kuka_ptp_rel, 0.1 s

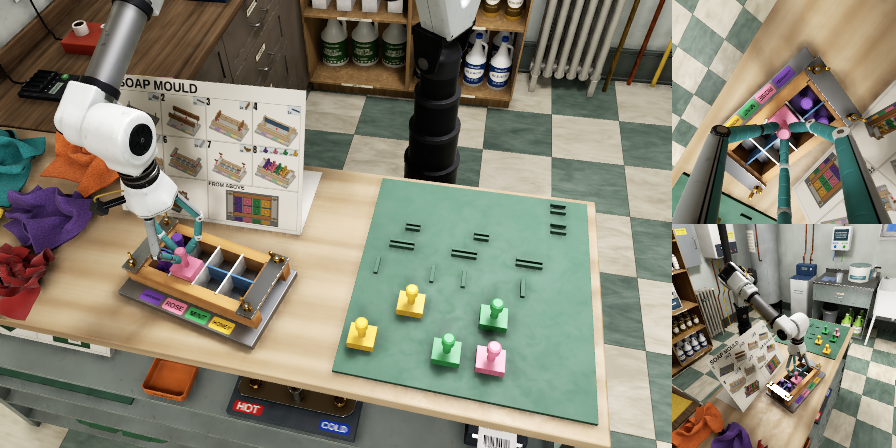R joints 47 127 -97 72 -48 62 -17, 29 -813 117, -1 2 -100, -63 78 2, 16, tips 0 -15 198, 12 8 199, -13 8 199. Torso joints 396. Base. Camera 708 -1007 914, -49 42 -76, 70 71 -6

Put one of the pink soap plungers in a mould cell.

PTP_REL {A1 0.15, A2 -0.26, A3 -0.32, A4 -0.19, A5 0.05, A6 -0.21, A7 -0.08}
GRIP(1.7)
